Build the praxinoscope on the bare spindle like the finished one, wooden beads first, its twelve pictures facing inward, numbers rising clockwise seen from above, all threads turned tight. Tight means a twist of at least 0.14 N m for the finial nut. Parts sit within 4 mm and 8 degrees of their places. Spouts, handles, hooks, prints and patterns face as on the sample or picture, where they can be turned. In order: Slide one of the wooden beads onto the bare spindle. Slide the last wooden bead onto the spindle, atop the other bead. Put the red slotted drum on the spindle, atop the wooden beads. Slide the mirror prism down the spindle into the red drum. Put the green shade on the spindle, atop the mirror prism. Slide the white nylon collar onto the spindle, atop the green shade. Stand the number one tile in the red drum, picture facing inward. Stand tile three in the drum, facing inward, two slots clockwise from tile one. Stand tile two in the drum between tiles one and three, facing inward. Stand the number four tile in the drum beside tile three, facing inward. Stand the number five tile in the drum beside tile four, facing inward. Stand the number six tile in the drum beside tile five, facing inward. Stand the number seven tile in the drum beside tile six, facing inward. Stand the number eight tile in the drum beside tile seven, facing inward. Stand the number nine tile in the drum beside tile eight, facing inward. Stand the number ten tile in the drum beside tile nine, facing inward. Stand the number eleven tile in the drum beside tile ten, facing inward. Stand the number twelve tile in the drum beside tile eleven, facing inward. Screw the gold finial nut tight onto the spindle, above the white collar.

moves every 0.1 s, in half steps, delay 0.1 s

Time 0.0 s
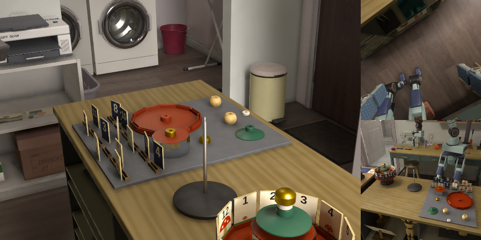C524 R419583408501600500513499401138e347469435

hold
B504501503
B514504511
B527508521
B539512531
B549515538
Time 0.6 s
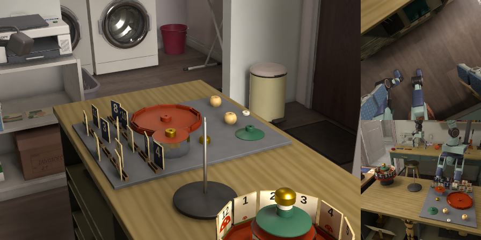C524 R428583415501600500518500402138e353469439

B555517543
B559519547
B558519546
B555518544
B547515538
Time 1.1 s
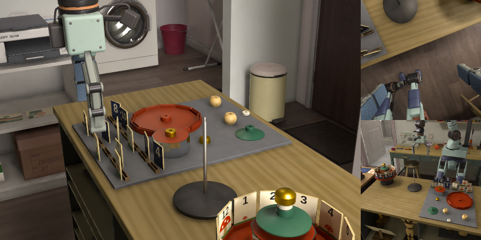C524 R462583450501600500534499406138e383469460

B539512531
B527508521
B513504511
hold
hold
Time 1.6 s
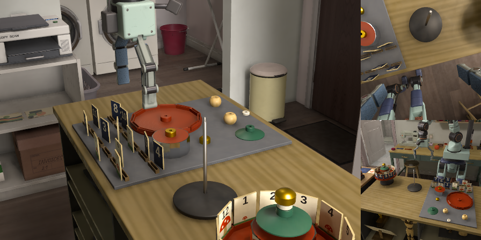C524 R477583470500600499542499409138e400469476

hold
hold
hold
R501500501500500500460
R507506513501498499460
R515514527502494496460
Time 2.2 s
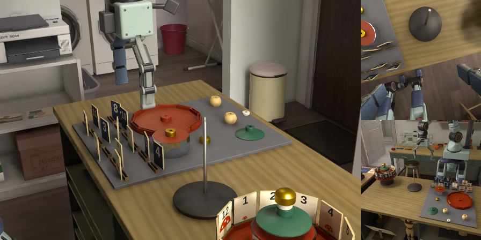C524 R476583470501600500542499409138e400469475

R527524546503488492460
R538532563504484490460
R543538577507482490460
R548540582507482487460
R548540582509480486470
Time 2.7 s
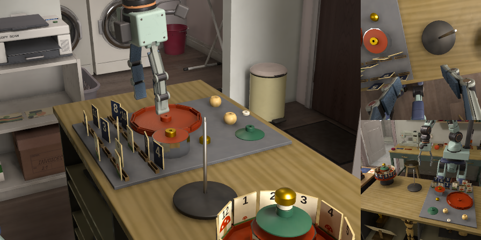C524 R484590484507600504552500414079e406472476

R548538582510480488500
R547540585510480488500
R548540582510482488500
R549540583510482488500
R550540585512480489500
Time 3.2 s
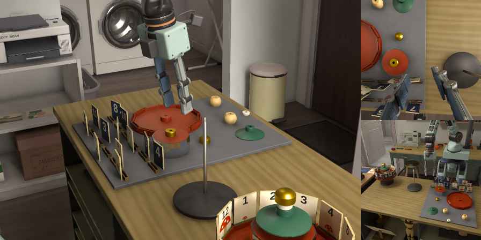C524 R497601506516598514566500425049e419479477

R547540585512480489500
R548540582512480489500
R547540585512480489500
R549540583513482490500
R548540582513482490500
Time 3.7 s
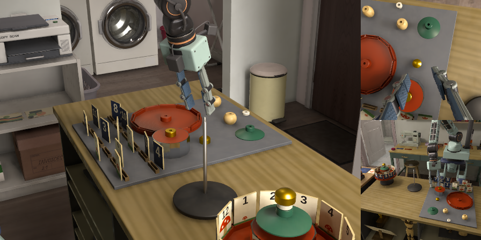C524 R511612529521594527579500439049e434492479

R546540580513480490500
R548540582514480492500
R546538580514482492500
R542534570512484492500
R535528560510486493500
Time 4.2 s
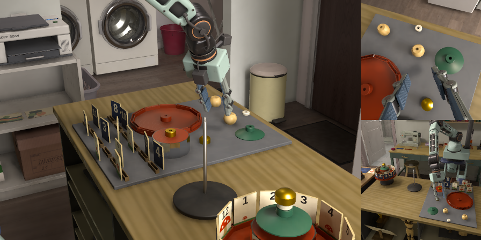C524 R523623552521588542589501454049e447512482

R527520543507490496500
R516512526506494497500
R507506513
hold
hold
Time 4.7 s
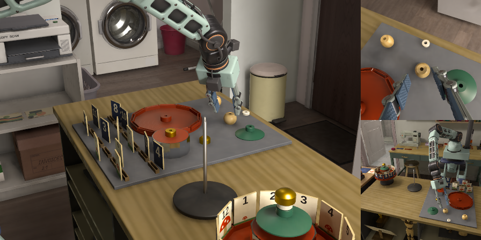C524 R529628562520585549592500462049e453525485

hold
hold
hold
R506504503
R510508507
R510516510
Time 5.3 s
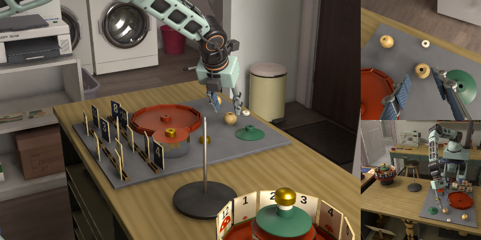C524 R530628562520585549592500462049e453525485

R507520510
R505526514
R507526516
R505526514
R505518509
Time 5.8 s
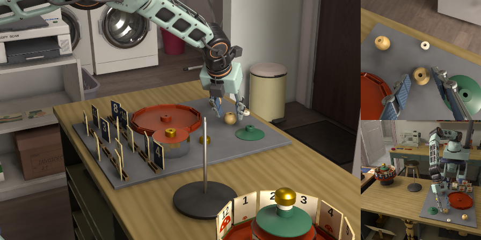C524 R532634566520585549592500462049e455531489

hold
R501502501
R500500500500500500480
hold
hold
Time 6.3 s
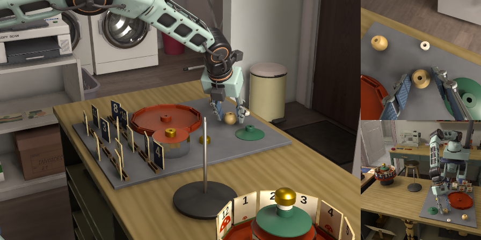C524 R533636567520585549592500462048e455533490

hold
hold
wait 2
R501500501500500500490
hold
hold
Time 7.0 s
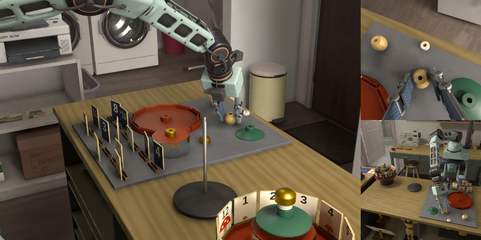C524 R533636567520585549592500462036e455534491

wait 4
R499500499
hold
hold
hold
R500484500
R499466496
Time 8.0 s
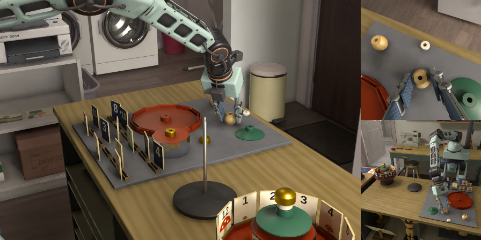C524 R533637567520585549592500462036e455533490

R492450472
R487446446500502500500
R483444425500504500500
R480448412501506501500
R477454409501506501500
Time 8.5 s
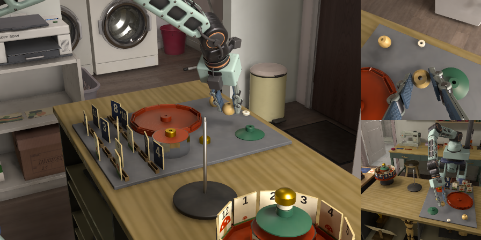C524 R530624557522585548592499460036e451521481

R478456408500506500500e464454427
R478454408499506501500
R478454408500506503500
R480456409501506501500
R478456410500506500500
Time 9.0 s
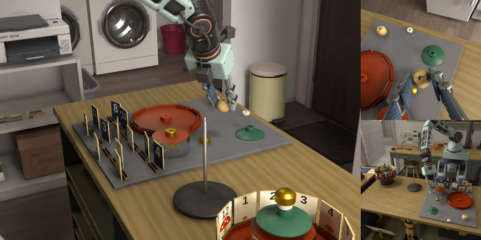C524 R524611531525585547589500454036e440507462

R478454408499508501500
R478454408500508503500
R480456409501506501500
R480454406500506500500
R477454406499506501500
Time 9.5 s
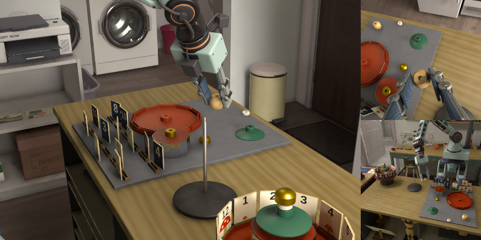C524 R518599506528585545585500448036e426497449

R480454409500508500500
R480458409501508501500
R478460410501506501500
R481466416500506500500
R485480432
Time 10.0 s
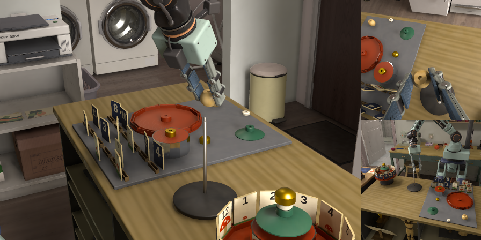C524 R512587481531585543581500442036e411491440

R490498454499504501500
R495512474
R499512490500502500500
hold
hold
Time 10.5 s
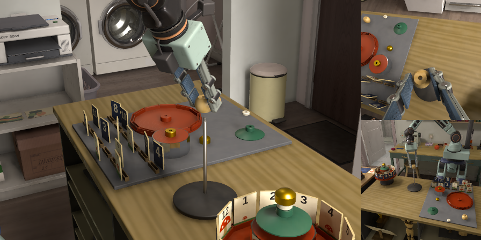C524 R509586470532585542580500439036e407491436

hold
hold
R501506499
R501512499
R501516499
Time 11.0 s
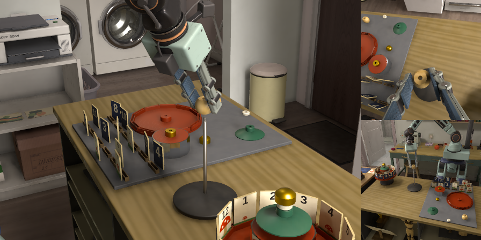C524 R510587469532585542579500439036e407491436

R500516500
R500516500
R500516500
R500516500
R500518500
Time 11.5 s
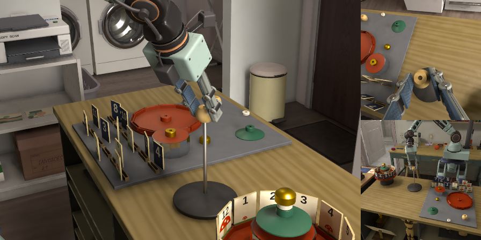C524 R510591469532585542579500439036e408493435

R500524500
R501532499
R501544499
R500556500
R500570500
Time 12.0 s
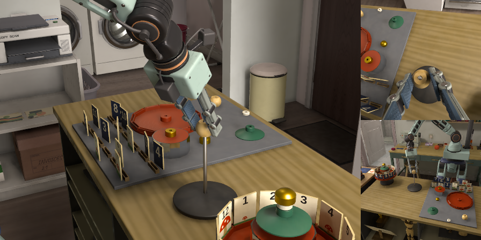C524 R510600469532585542579500439036e411496433

R500578500
R500582500
R500580500
R500576500
R501566499
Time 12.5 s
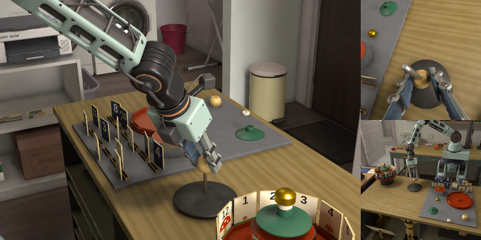C524 R510622470532585542580500439036e418508429

R501548499
R500530500
R500518500
R501512499
R501508499
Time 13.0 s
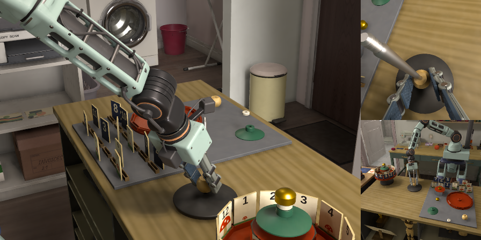C524 R510632470532585542579500439036e421515427

R501506499
hold
hold
hold
R501500499500500500515
hold
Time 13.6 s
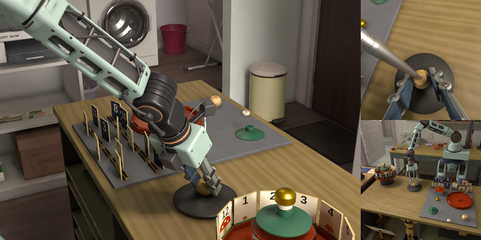C524 R510633470532585542580500439036e422516427

hold
hold
R497490500
R497472500
R500446500
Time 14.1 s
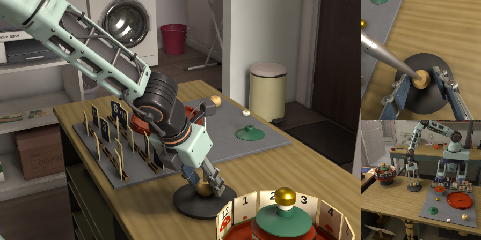C524 R510632469532585542580500439051e422516427

R500422500
R500404500
R499396501500498500500
R500396506500496500497e468450516
R502394514501496501500e471454519
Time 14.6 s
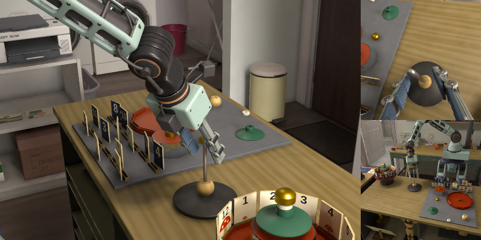C524 R509611469532585542580500440051e415502431

R503414538501496501500
R508444572500496500500
R509480596500496500500
R509512602500496500500
R509530602500496500500
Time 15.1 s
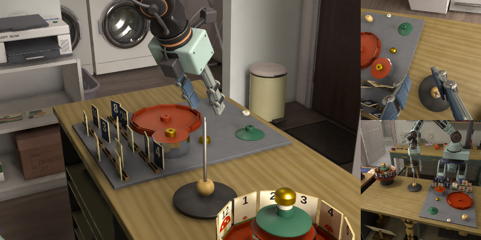C524 R511592484530585543582500442048e413492440

R510534604501496499500
R509534602501496499500
R507534601500496500500
R509534602
R510534604500498500500
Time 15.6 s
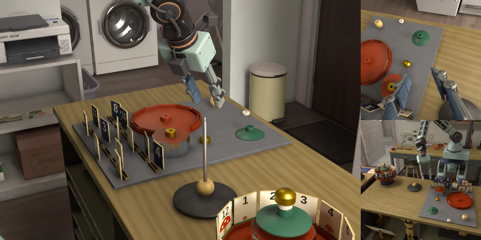C524 R513600511528585544584500446048e425494452

R509532602500496500500
R507532601
R509534602500496497500
R509534605
R509532599500498500500
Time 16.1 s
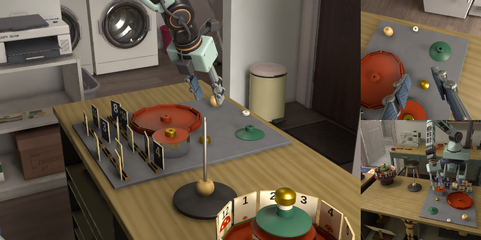C524 R516610540527585545586500449048e437499469

R509532602500496500500
R507534603
R509534602501498499500
R510532601501498499500
R510532601499496499500
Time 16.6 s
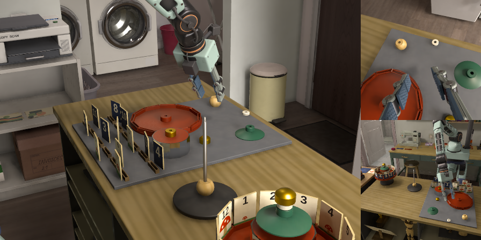C524 R518619568525585546587501451048e446508490

R508532598499496499500
R506528585
R505522567501498499500
R504514548
R504508527
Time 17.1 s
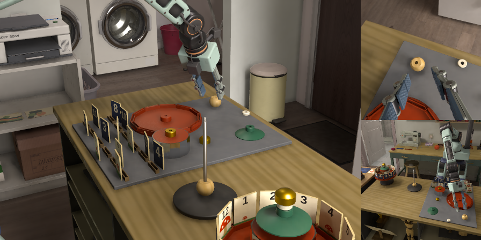C524 R520627592524585547589500454048e449520509

R503502511
hold
R500500500
hold
R503506503
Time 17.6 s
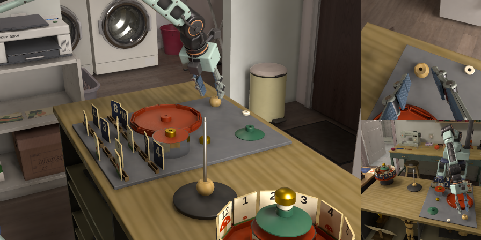C524 R521628596524585547589500454048e449523512

R510518510
R514528517
R511532520
R508528517
R505522511
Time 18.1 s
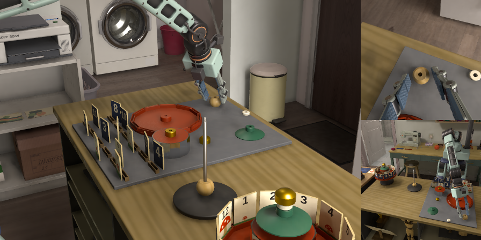C524 R523634599524585547589500454048e450529515

R503512506
R503504503
hold
hold
R500500500500500500481
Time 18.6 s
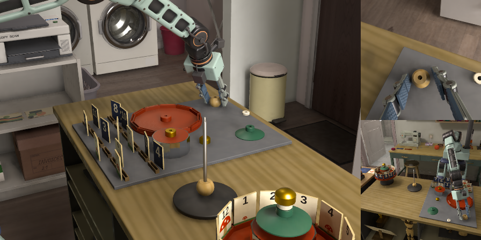C524 R524636601524585547589500454048e450533517

hold
hold
R500502500
hold
hold
R500502500500500500490
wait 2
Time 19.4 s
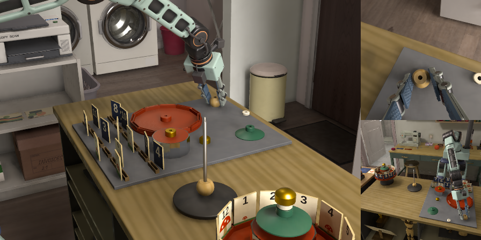C524 R524636601524585547589500454036e450533517

hold
hold
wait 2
R500484500
R500464494
R498448466
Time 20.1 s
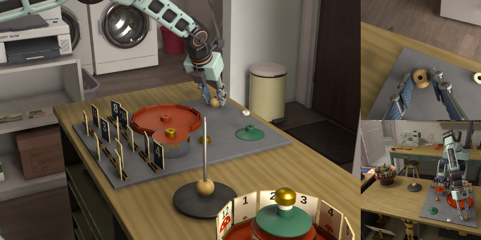C524 R524635601524585547589500454036e450532517

R493448435
R489450411500502500500
R488456401500504500500
R488462401
R488464398500502503500
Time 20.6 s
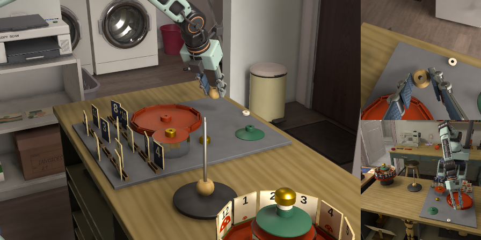C524 R522622583526584547588499452036e448515502

R490462399500504503500
R490462399
R488462398500504500500
R488462398
R488462398500504503500
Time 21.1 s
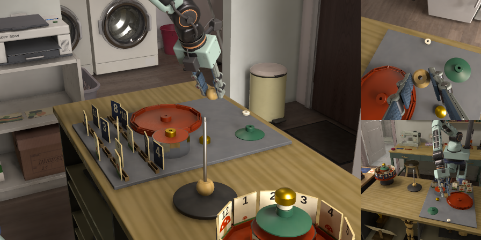C524 R519612555528584546586499449036e441502481

R490464396500504503500
R490464396500504500500
R490462399500504500500
R490462399
R490464399500502500500
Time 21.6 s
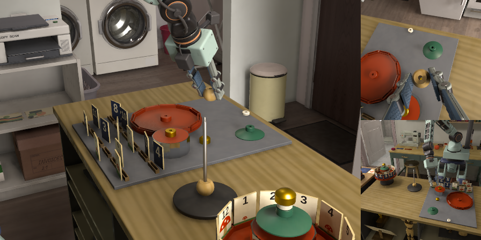C524 R516602527530585545584499445036e430494462

R488464398500504500500
R490462399501504501500
R491462398500504503500e455492449
R493464397499504501500
R490466399500504500500
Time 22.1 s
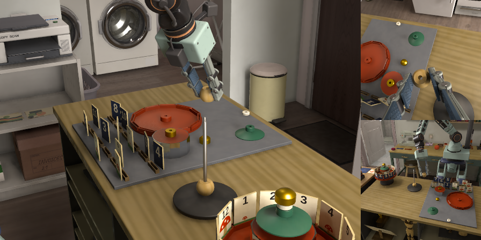C524 R513592499531585544582500443036e417490447

R490466399500504500500
R491474409
R492484422500502500500
R494502448
R497514467500502500500
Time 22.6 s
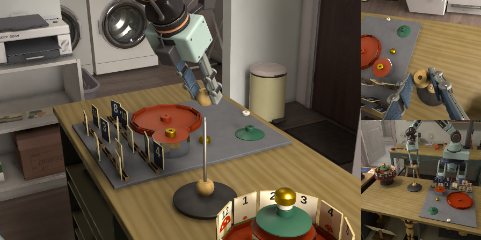C524 R510584473532585543580500440036e407489438

R499514487
R500506497
hold
hold
R500506500
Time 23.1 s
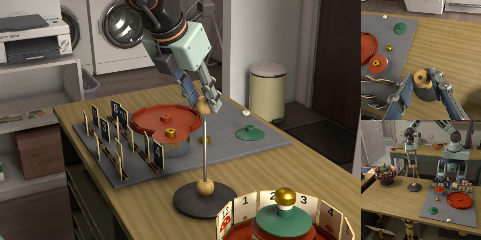C524 R509586469532585542580500440036e407491436

R500510500
R501514501
R499516501
R499516501
R500516500
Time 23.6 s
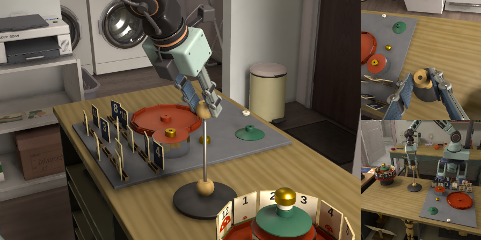C524 R509589469532585542580500440036e408492435

R501516499
R500518500
R500524500
R500532500
R501544499
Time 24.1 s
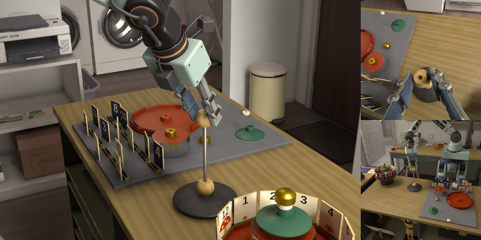C524 R509594469532585542580500440036e409494434

R500556500
R500568500
R500576500
R500578500
R500574500
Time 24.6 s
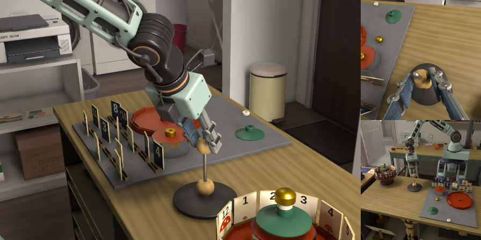C524 R510610469532585543580500440036e414502430

R500558500
R500536500
R500520500
R500512500
R500510500
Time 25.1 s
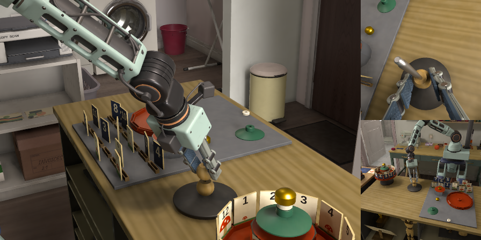C524 R510624469532585542580500440036e419510428

R500506500
R500504500
hold
hold
hold
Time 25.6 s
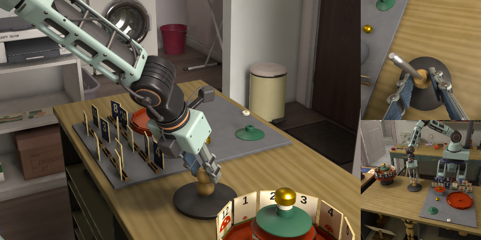C524 R510626469532585542580500440036e419511428

R500498500500500500515
hold
hold
hold
hold
hold
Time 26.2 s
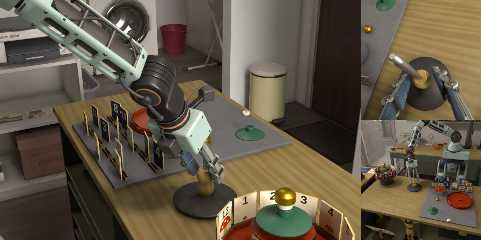C524 R510625469532585542580500440051e419511428

R497494494
R489480486
R478460474499500501500
R467442460
R457436475496500504500
R443444513493500507500
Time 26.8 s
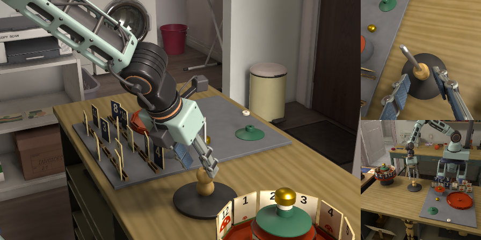C524 R505617464532585541580500439051e413505427

R439462555491500508495
R444484581490500510500
R448498594490498510500
R451504599488498508500
R452506595488500508500
